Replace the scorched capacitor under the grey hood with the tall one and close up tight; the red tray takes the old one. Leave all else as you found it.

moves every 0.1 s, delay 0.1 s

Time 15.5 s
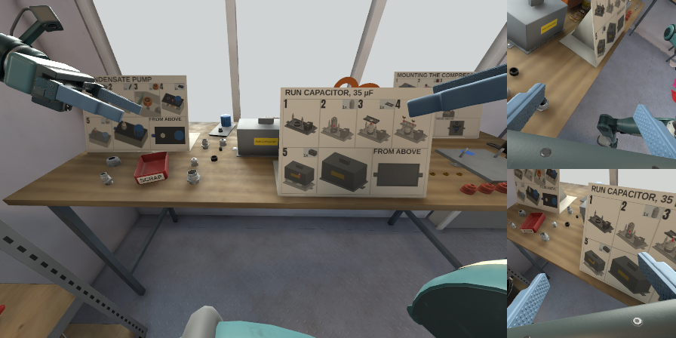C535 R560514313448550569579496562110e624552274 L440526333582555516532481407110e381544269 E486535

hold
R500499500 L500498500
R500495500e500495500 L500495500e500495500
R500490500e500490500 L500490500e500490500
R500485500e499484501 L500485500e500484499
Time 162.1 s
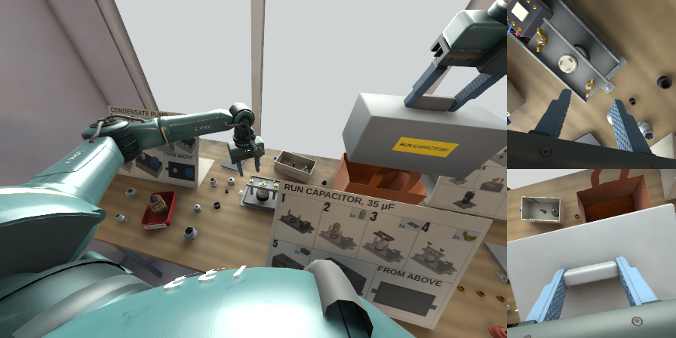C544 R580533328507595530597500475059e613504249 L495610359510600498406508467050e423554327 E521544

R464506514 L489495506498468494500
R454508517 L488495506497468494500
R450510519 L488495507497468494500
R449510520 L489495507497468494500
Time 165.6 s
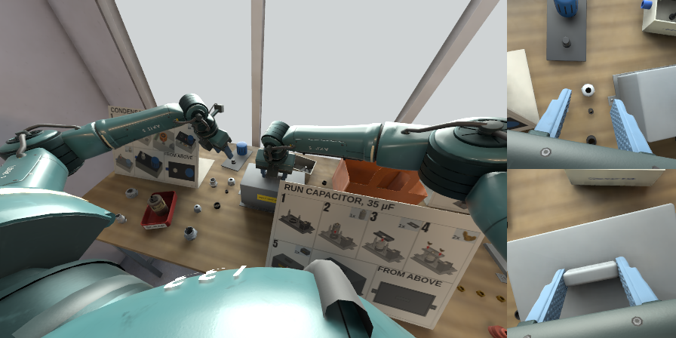C544 R517609354508595530597500475059e567535290 L472600373522593530580500440050e398552314 E521544

R500507500
R500505500
R500505500
hold
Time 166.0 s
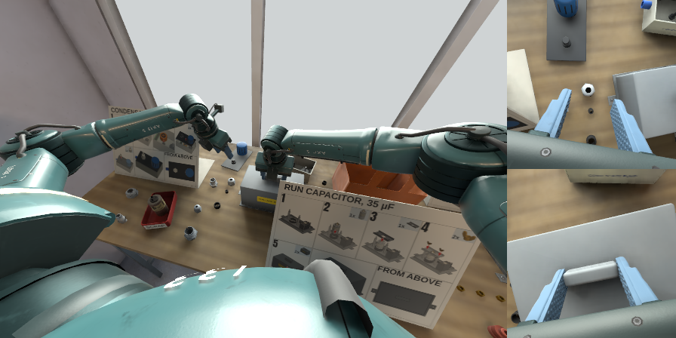C544 R517611354508595530597500475059e566536290 L472600373522593530580500440050e398552314 E521544

hold
R501501499
R501497499
R500496499
hold
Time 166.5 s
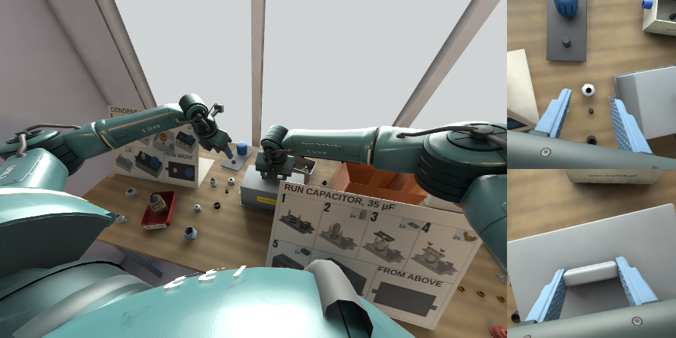C544 R517611354508595530597500475059e566536290 L472600372522593530580500440050e398552314 E521544

hold
hold
R500498500500500500520
hold
R500499499
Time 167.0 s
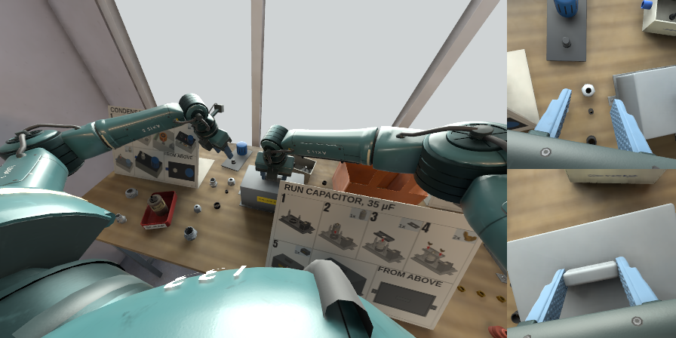C544 R517611354508595530597500475062e566536290 L472600373522593530580500440050e398552314 E521544

R500500499 L500500500500500500530
R501495500 L498498499
R501487500 L496494496
R503474498 L494487493
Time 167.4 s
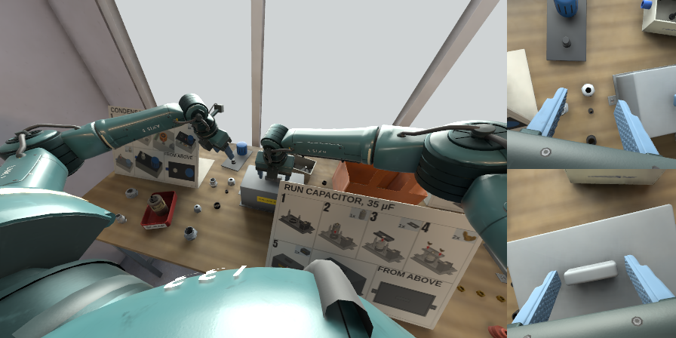C544 R517610354508595530597500475079e566535290 L472599372522593530580500440064e398552314 E521544

R505463497 L492483491
R511455494 L490480490
R516451491e521468489 L489479490
R520450489e523467486 L489479490
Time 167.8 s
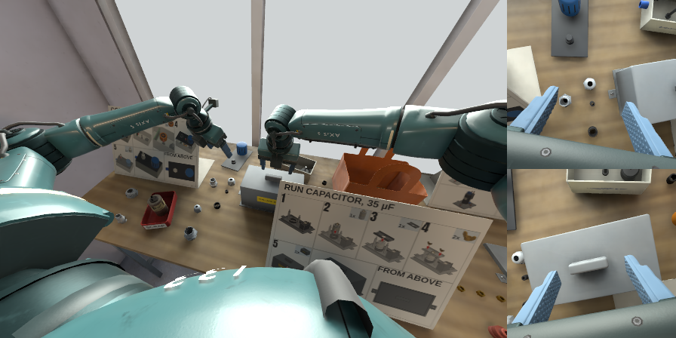C544 R520596353508595530597500475079e571527288 L469593369523593530580500440080e394549311 E521544

R522450488 L489479489e491488492
R521451488 L490480489
R519454489 L491482490
R515465491 L492487493
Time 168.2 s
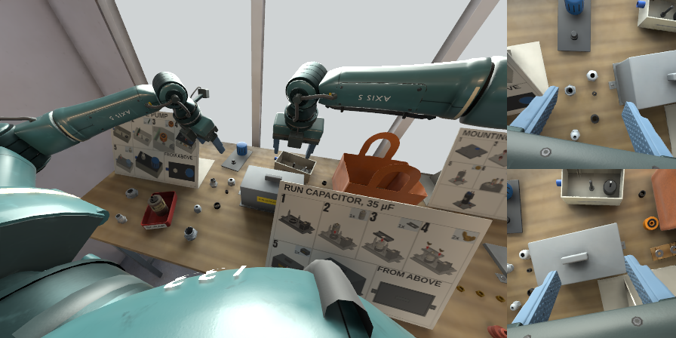C544 R528575348508595530597500475079e580514282 L464584365522593530580500440080e390545308 E521544

R510478495 L495491496
R505489498
R501496500500500500500
R500500500 L500500500
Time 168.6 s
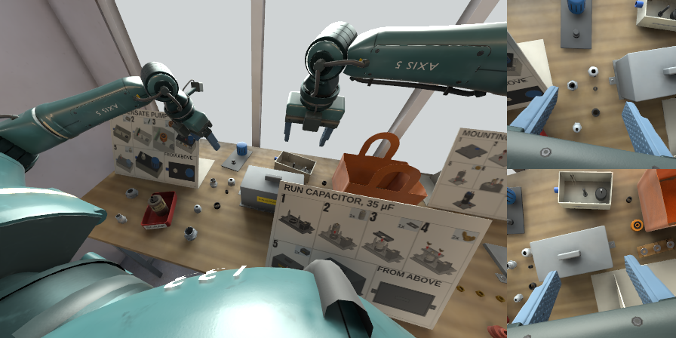C544 R533564345508595530597500475079e585509278 L462580362522593530580500440080e388544306 E521544

hold
hold
hold
hold
